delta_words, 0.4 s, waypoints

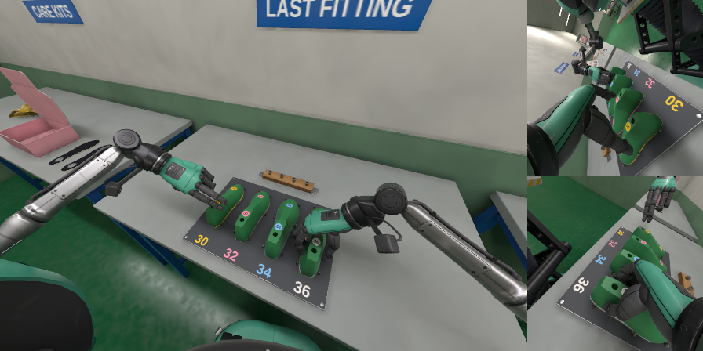R 115 448 184, -9 96 -25, -94 0 34, 38, tips 15 18 124, 20 71 125, 5 71 125, -12 69 122, -28 88 110. L -161 385 311, 39 90 20, -79 22 57, 96, tips 15 12 123, 23 -104 125, 6 -106 125, -10 -40 66, -21 -39 60. Base. Camera 1355, -1 69 72, 100 1 0

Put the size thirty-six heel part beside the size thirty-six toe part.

R right 0 tipaway 1 close 13t500499500i500501500m500501500r500501500l500501499 L right 29 away 24 tipnear 2 ccw 7 tipleft 3 close 18t500483501i500512500m500512500r500500500l500500500 B500500500
